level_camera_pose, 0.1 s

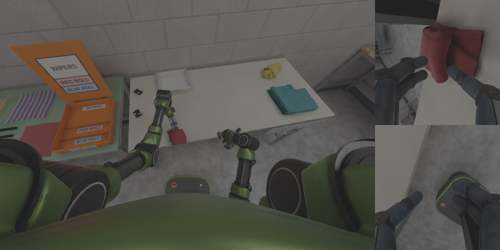R 230 763 284, -2 99 14, 65 12 -75, 43, tips 0 -30 145, 12 29 147, -12 29 147. L -91 773 392, 29 71 -64, -28 70 65, 28, tips 0 23 146, 12 -22 147, -12 -22 146. Base. Head 0 62. Camera 1645, 0 88 47, 100 0 0
R558691321498599514565512425043t500500500i500500500m500500500 L477693348529571436472570565028t500500500i500500500m500500500 B500500500 E500500

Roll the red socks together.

R558691321498599514565512425042i500499500m500499499 L477693348528572436472570566028m500500501
